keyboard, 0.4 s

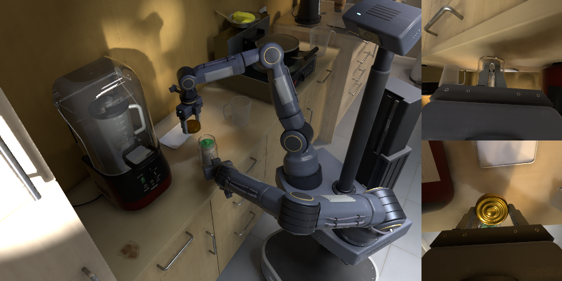R -140 792 1008, -4 100 2, 59 0 81, 74. L -62 915 886, -24 58 78, -96 0 -30, 12. Base. Camera 957, -5 66 75, 100 8 0

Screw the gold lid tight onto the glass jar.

R> d56 r8 s53 i1 q5 j2 x12 L> x12
